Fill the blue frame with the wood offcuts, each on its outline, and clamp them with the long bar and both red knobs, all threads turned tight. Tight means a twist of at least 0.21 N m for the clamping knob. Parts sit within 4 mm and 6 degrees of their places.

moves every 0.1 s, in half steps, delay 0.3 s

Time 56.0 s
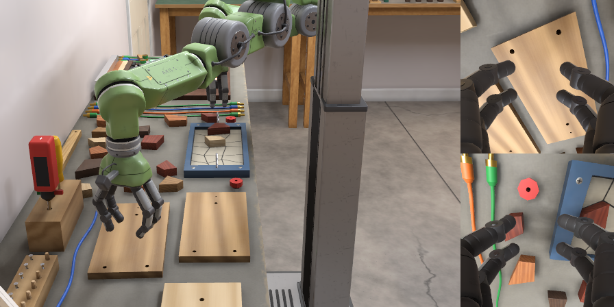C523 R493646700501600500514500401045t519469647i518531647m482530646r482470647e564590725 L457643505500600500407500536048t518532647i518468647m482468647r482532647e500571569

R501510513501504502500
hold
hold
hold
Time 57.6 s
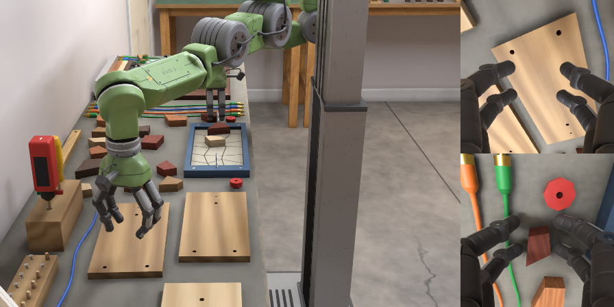C523 R492660706500600500508500400035t519474647i518525647m482526647r482475647e568594719 L457643505500600500407500536048t518532647i518468647m482468647r482532647e500571569

Rt500503500i500497500m500497500r500503500
Rt500505500i500495500m500495500r500505500
Rt500505500i500495500m500495500r500505500
Rt500505500i500495500m500495500r500505500
Rt500502499i500497499m500496499r500503499
Rt500504498i500493497m500492497r500508497
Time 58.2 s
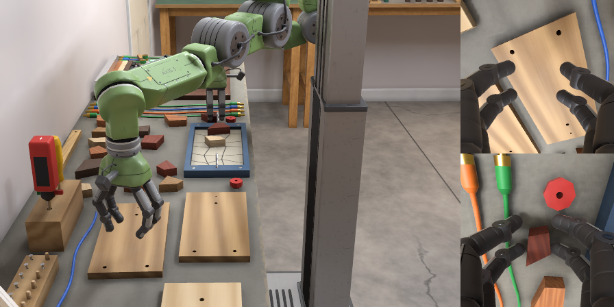C523 R492660706500600500508500400026t519479647i518521647m482522647r482479647e568594719 L457643505500600500407500536048t518532647i518468647m482468647r482532647e500571569

R503498501m500492497
R503492501t500504499i500494498m500491497r500509497
R501484502r500509498
R501472502i500498500e498506501 Le500498500
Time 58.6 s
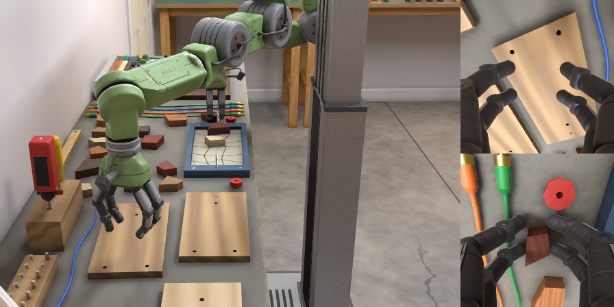C523 R492659706500600500508500400017t519483645i518516644m482521646r482480646e568594719 L457643505500600500407500536048t518532647i518468647m482468647r482532647e500571569

R503462501500498500500
R502462499500480500500
R499462498500458500500
R495454482500436500500
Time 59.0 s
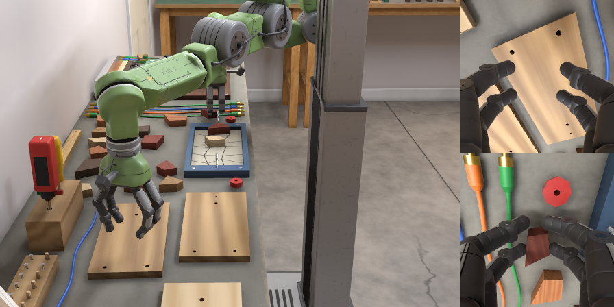C523 R492654705499600500509500400011t519485645i518513644m482521646r482480647e568594720 L457643505500600500407500536048t518532647i518468647m482468647r482532647e500571569

R493448464502422499500
R488458445502414499500
R483474434499414498500
R480488426499414498500
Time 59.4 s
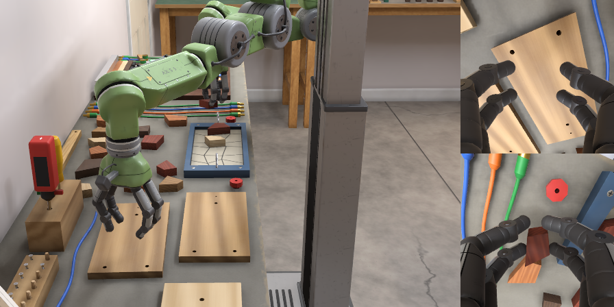C523 R491643700499600501557501418011t519485645i518512644m482521646r482480647e565591723 L457643505500600500407500536048t518532647i518468647m482468647r482532647e500571569

R480494424498414501500
R482500425498414501500
R482502425498414501500
R483506427498414501500
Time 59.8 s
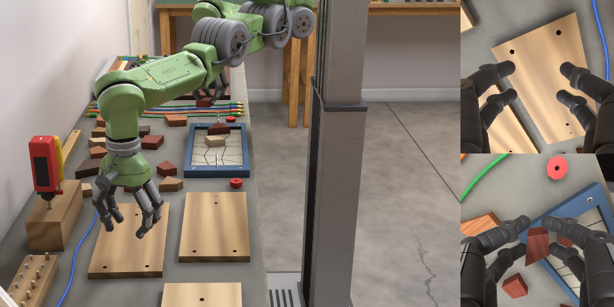C523 R486640683500600501595501469011t519485645i518512644m482521646r482480647e550592727 L457643505500600500407500536048t518532647i518468647m482468647r482532647e500571569

R483510427498414501500
R482514430498414501500
R483516432497414499500
R486518441497414499500
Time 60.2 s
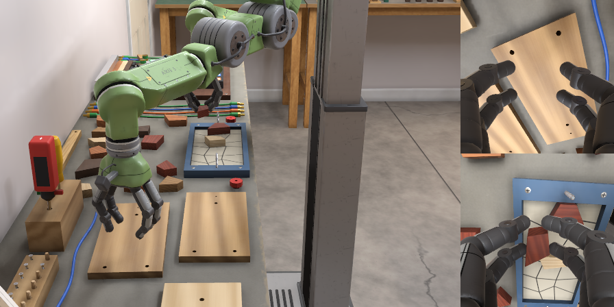C523 R483642669500600501597500526011t519485645i518512644m482521646r482480647e537593722 L457643505500600500407500536048t518532647i518468647m482468647r482532647e500571569

R488518451498414501500
R490516461498414501500
R494512472498418501500
R497510486498436501500
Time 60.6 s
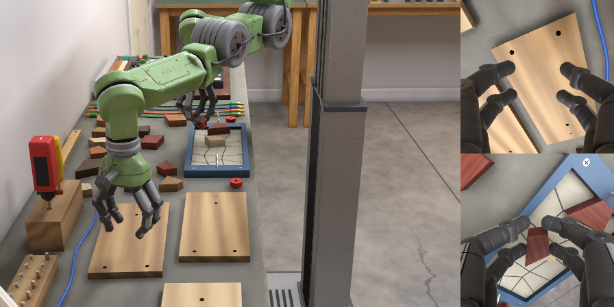C523 R479646654500600501555499584011t519485645i518512644m482521646r482480647e529593713 L457643505500600500407500536048t518532647i518468647m482468647r482532647e500571569

R498508494498456501500
R499504498498478501500
R501502502
hold
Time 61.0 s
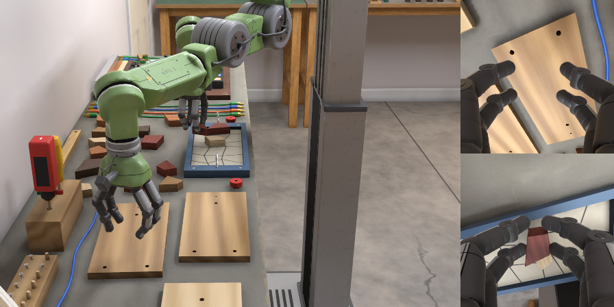C523 R478648651500600500515500599011t519485645i518512644m482521646r482480647e527593711 L457643505500600500407500536048t518532647i518468647m482468647r482532647e500571569

hold
R503504501500500500500
R501510502500498500500
R501516502
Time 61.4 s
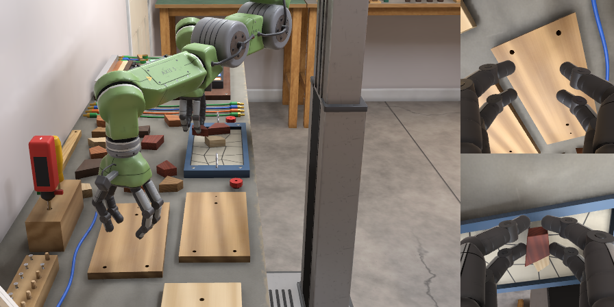C523 R478649651500600500514500599011t519485645i518512644m482521646r482480647e527593711 L457643505500600500407500536048t518532647i518468647m482468647r482532647e500571569

R503518503
R504514500
R504512500
R504512500
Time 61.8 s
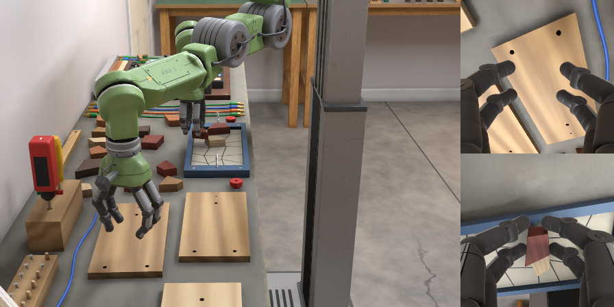C523 R478652651500600500513500599011t519485645i518512644m482521646r482480647e527594711 L457643505500600500407500536048t518532647i518468647m482468647r482532647e500571569

R503510501
R501506504501500504500
R502504506501500508500
R503506503
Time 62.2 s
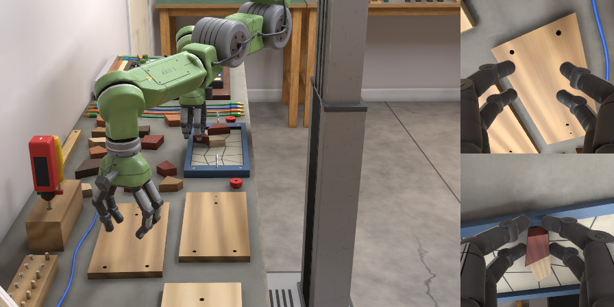C523 R479655650500600500513500599011t519485645i518512644m482521646r482480647e527595711 L457643505500600500407500536048t518532647i518468647m482468647r482532647e500571569

R503508501
R501506502
hold
hold
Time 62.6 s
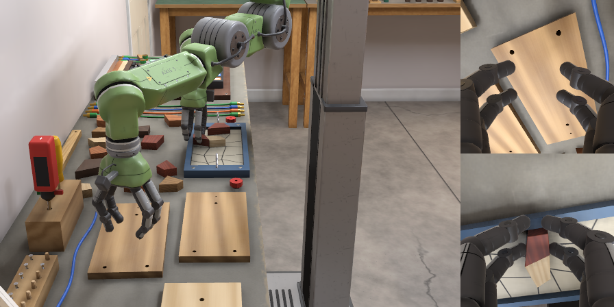C523 R479656651496600501513500599011t519485645i518512644m482521646r482480647e528595712 L457643505500600500407500536048t518532647i518468647m482468647r482532647e500571569

hold
L499498513500506500500t500501500i500499500m500499500r500501500
Rt500499500i500502501m500493498r500506498 L495498527500514500500
Rt500493501i500508502m500499499r500500499 L489498545498520501500
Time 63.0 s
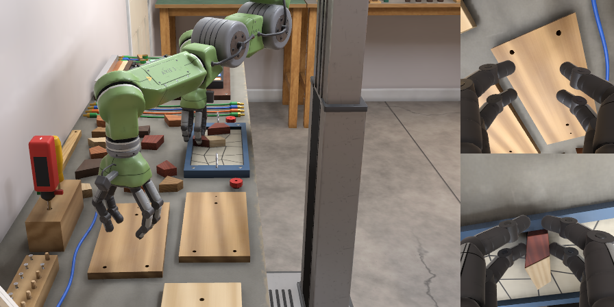C523 R479657651497600501513500599011t519485645i518512644m482521646r482480647e528596712 L457643505500600500407500536048t518532647i518468647m482468647r482532647e500571569

Rt500489502i500513502m500505500r500494500 L485500561498524501500
Rt500489502i500512502m500506500r500493500 L480502582500526500500
Ri500508501m500506501r500494500 L476502599502526499500
R503498501r500497500e499498498 L472502611502526499500e513520563
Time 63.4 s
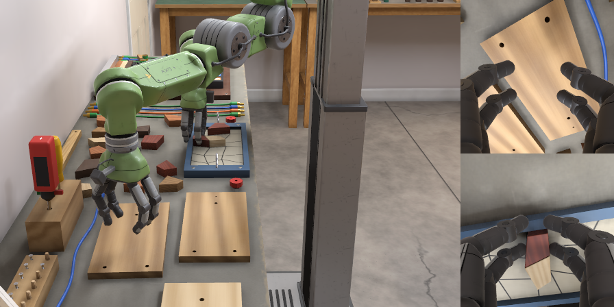C523 R479657651497600501513500599028t519477646i518521646m482523646r482477646e528596712 L454644516500600499414500550050t518533647i518467647m482467647r482533647e501573576

R503496501m500501500 L469504616500524500500
R503492501 L468506617502524499500
R501482502 L468504617503526501500
R501470502 L468504619503526501500
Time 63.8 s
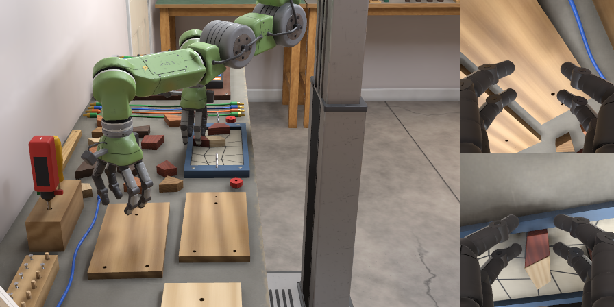C523 R479656651496600501513500599038t519473647i518526646m482527647r482473646e528595712 L447645540500600499425501566050t518533647i518467647m482467647r482533647e505577590

R500462504 L468504619502526499500
R490470519500506500500 L468504617502526499500
R474484538500512500500 L468504619503526501500
R454490565500518500500 L468504619503526501500
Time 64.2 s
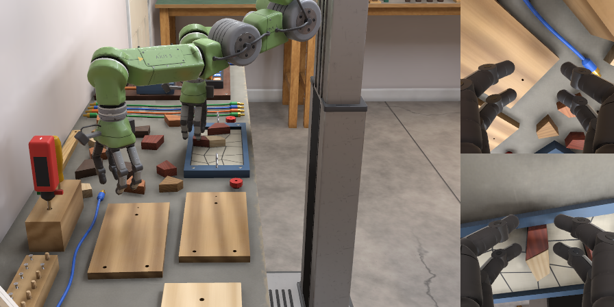C523 R478651651496600501513500599038t519473647i518527646m482527646r482473646e528594712 L441645562500600499437501578050t518533647i518467647m482467647r482533647e508578601

R440484585500522500500 L468502617500526500500
R433482594500524500500 L468504619500526500500
R432484597501524502500 L468504619503526501500
R432484597501524502500 L469504616503524501500
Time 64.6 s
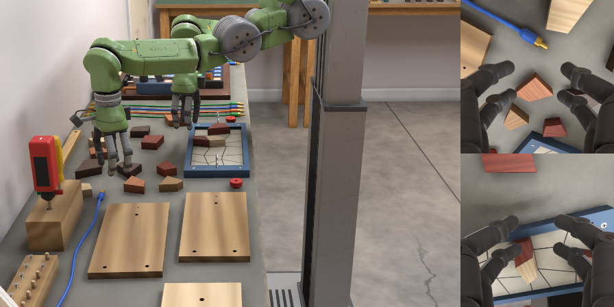C523 R469647664497600500526500597038t519473647i518527646m482527646r482473646e529592713 L434646587500600499454501589050t518533647i518467647m482467647r482533647e508577608

R432482597502524499500 L468504617503524501500
R431482595502524499500 L468504617502526499500
R431482595501524502500 L468504617502526499500
R432482597501524502500 L467504615503526501500
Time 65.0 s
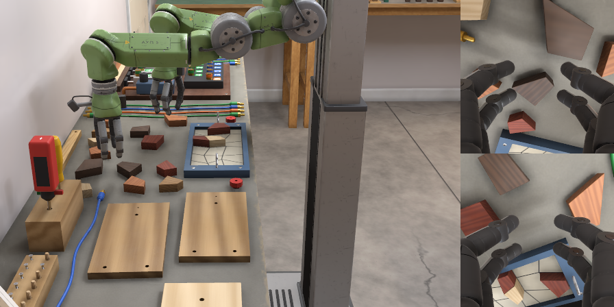C523 R454644684498600500543501590038t519473647i518527646m482527646r482473646e527591712 L427647613500600499471501596050t518533647i518467647m482467647r482533647e503577614

R435480600501524502500 L469504615503526501500
R443480603503524501500 L469502616503526501500
R452482606502524499500 L469502616501526502500
R460482609500522500500 L471502609501526502500
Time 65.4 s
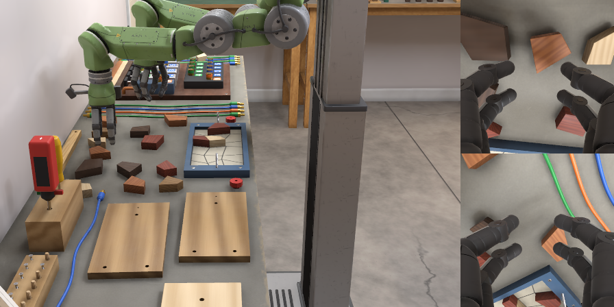C523 R438640708498600500560502580038t519473647i518527646m482527646r482473646e517589711 L418649641500600499493501600050t518533647i518467647m482467647r482533647e494576622

R465482612501522502500 L473502598503524501500
R468482613503524501500 L477500581503524501500
R467484611502524499500 L484500564503524501500
R469488610500524500500 L490500542500520500500
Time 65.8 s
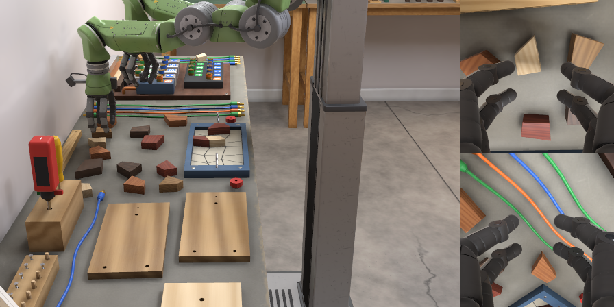C523 R430637729498600500571502570038t519473647i518527646m482527646r482473646e506586716 L413650662500600499510501599050t518533647i518467647m482467647r482533647e483573633

R469490610501524502500 L494500524500514500500
R469492610503524501500 L499498509
R469494610502524499500 L503498501503502501500
R471494603502524499500
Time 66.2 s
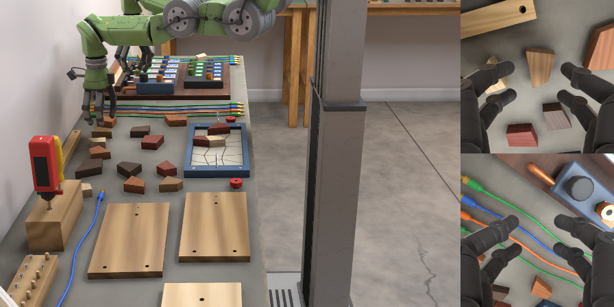C523 R423634754499600499583502556038t519473647i518527646m482527646r482473646e495583725 L410650673500600499525501597050t518533647i518467647m482467647r482533647e477570640

R472494594503522501500
R476494578503522501500
R482496560500524500500
R490496540500518500500
